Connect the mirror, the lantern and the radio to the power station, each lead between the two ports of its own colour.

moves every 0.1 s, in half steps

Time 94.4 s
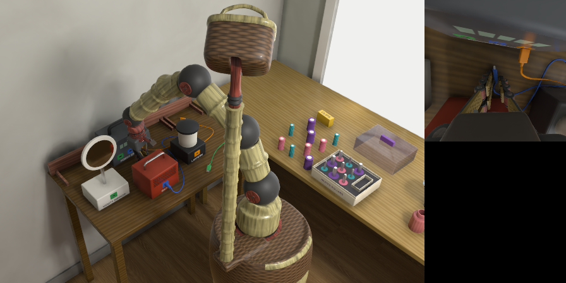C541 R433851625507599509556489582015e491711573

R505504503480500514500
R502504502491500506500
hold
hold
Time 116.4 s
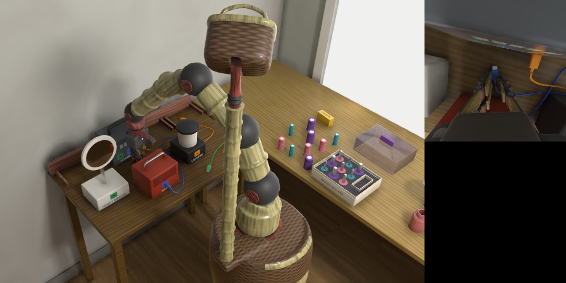C541 R428850622499600500554500584017e491711574

R506498497
R506490499498500500510
R509480503489500506500
R510472508478500512500
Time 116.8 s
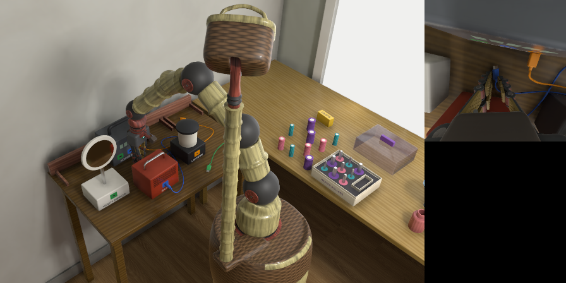C541 R429848622497600495554505584018e493710574

R511470514473500517500
R511478516471500519500
R511486514471500519500
R510492512471500517500
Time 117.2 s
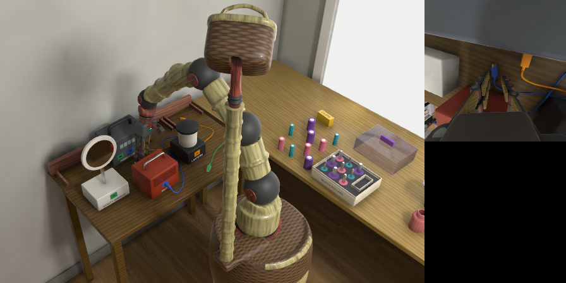C541 R431845625485596476552529581028e498711582

R510494512473500517500
R510498512475500517500
R507498507482500513500
hold
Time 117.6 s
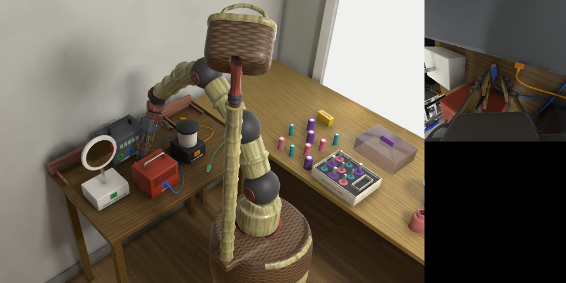C541 R432845628475589462548546575028e500715590

hold
hold
hold
R499506494500502500490
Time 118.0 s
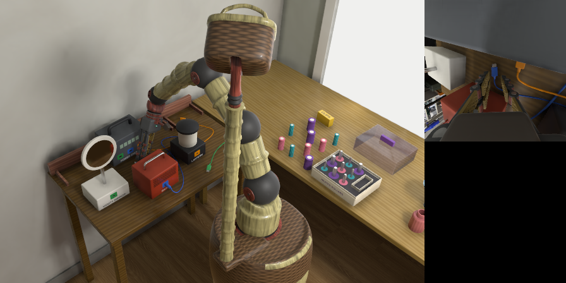C541 R432845627475589462548546575028e500715590

R496514487500504500500
R495518485
R499512492
R502504498
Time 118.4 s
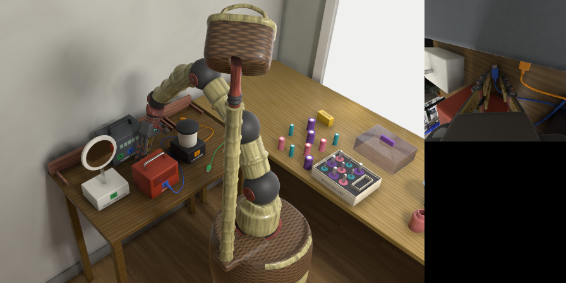C541 R431849625475589462549545574020e499716590

hold
R502496500
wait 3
R502500500
R502504500
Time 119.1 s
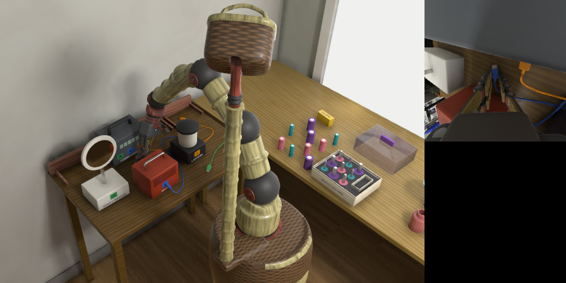C541 R431849625475589462549546574018e499717590

R502506500
R502504500
R502502498
R502502498
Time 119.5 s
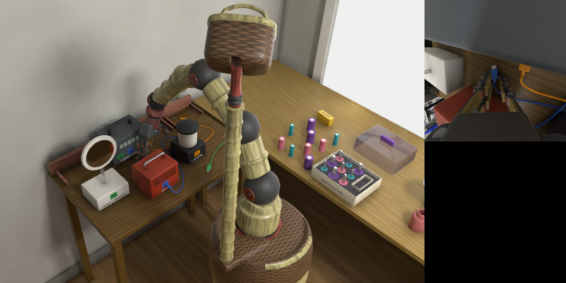C541 R431850625475589462549546574018e498717591

R499504496
R499504496502500498500
R499504494507500495500
R501500494513500492500
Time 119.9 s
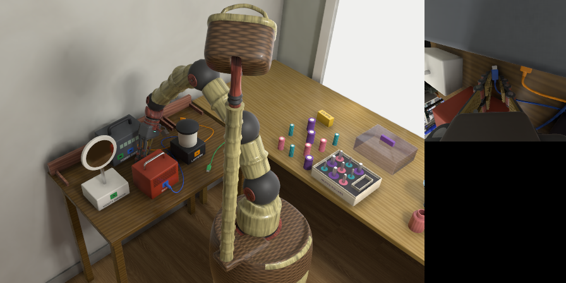C541 R430850625476590463550544575018e497717590

R501500494
hold
R502500500500500500500
hold
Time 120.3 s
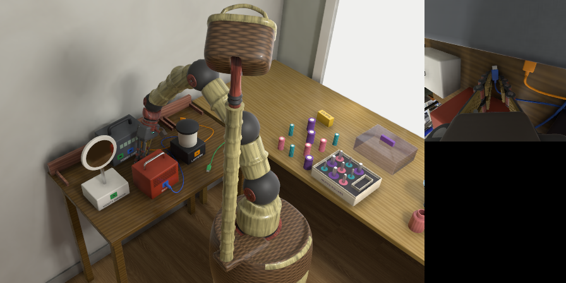C541 R430851624478592467551539577018e497716588

R502500498502500500500
R504502497513500492500
R503502495523500484500
R501502494531500480500
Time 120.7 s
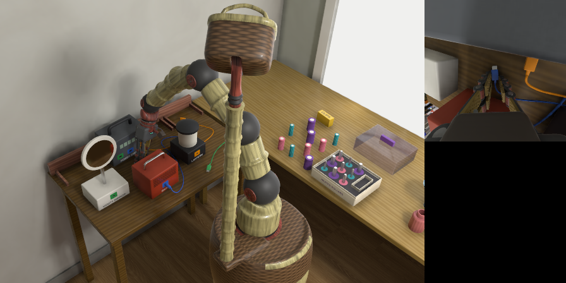C541 R430851624484595475553530580018e496714585

R501502494529500481500
R501500496518500489500
hold
hold
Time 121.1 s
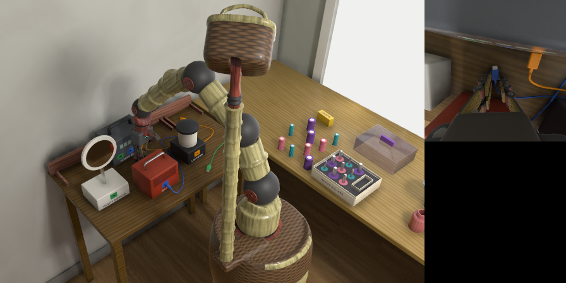C541 R429851623492599488555514583018e494712579

R504498501500500500500
hold
hold
R502498500500500500496
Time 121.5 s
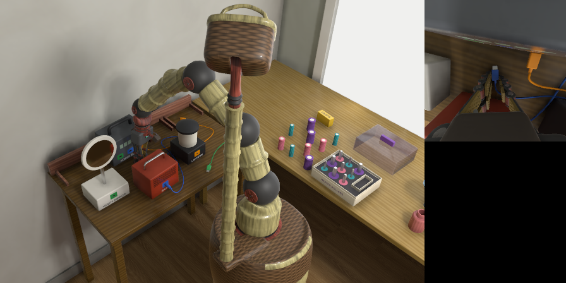C541 R430851623492599488555514583018e494712579

R502498500502500498500
R502500498513500492500
R501504496524500486490
R499504494520500488500
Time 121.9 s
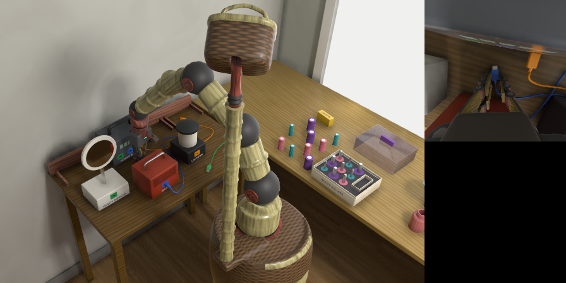C541 R429851623498600497555504583017e492711576

R499506496
hold
hold
R502480500502504500500
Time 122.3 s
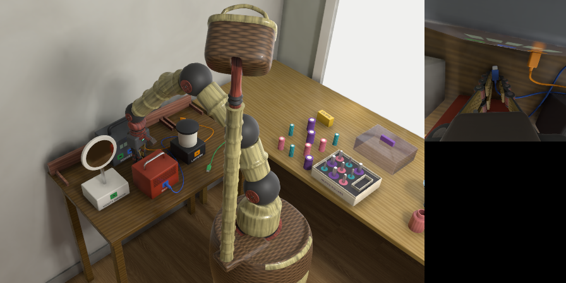C541 R429851623500600500555500583016e491712575

R500456502504510497500
R499442506506520497500
R501454508505526495500
R491474518505524495500
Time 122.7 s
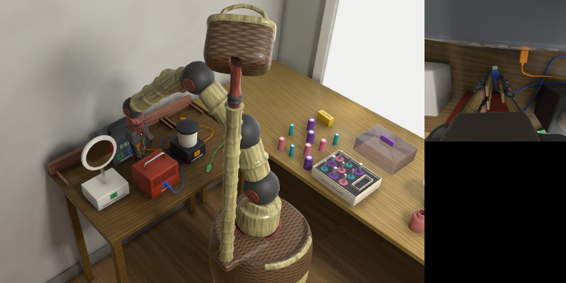C541 R429843624502600503565496576016e493708572

R481488528505518495500
R484496521504510497500
R496498509502504500500
hold
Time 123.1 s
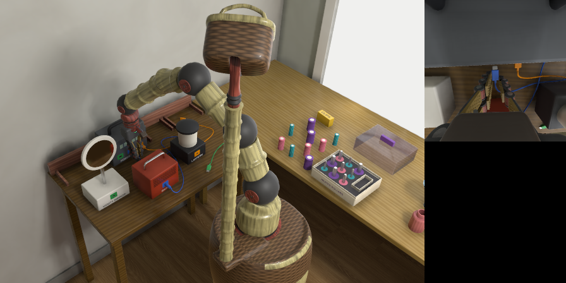C541 R425843628505600505571493570016e491710573

hold
hold
hold
R500498500
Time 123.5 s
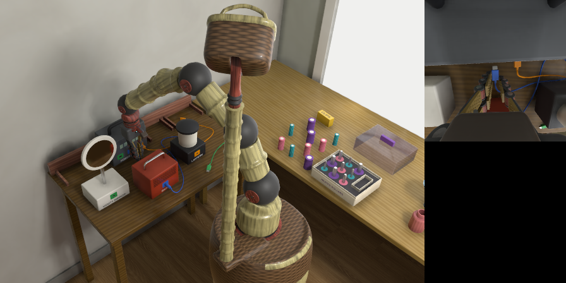C541 R426842628505600505571493570016e491710573

R500498500
R502498500
hold
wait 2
R497496507
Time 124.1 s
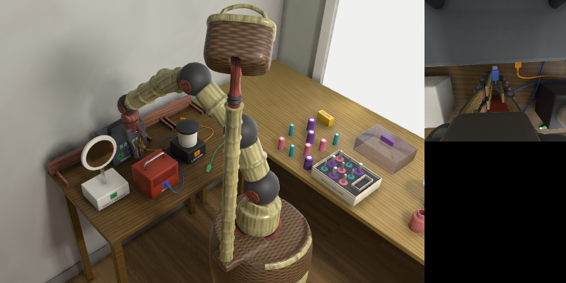C541 R426843628505600505571493570016e491710573

R491496516
R487498519
R488498514
R492496510
